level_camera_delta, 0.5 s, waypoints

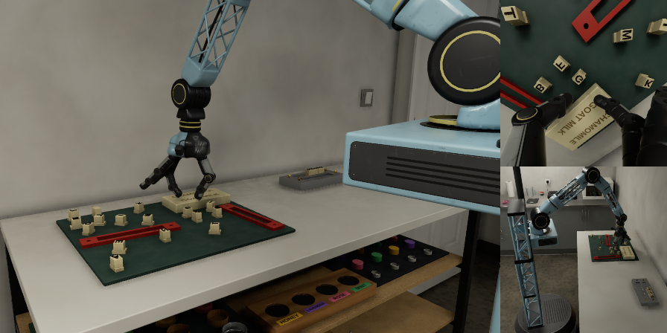R -173 319 1118, -5 100 2, -98 -5 20, 37, tips 0 -31 176, 30 123 158, 0 29 178, -30 122 159. Base. Camera 395, 0 21 98, 100 -2 0

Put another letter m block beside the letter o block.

R406509403500481500499t500500500i500503497m500500500r500503497 B500500500
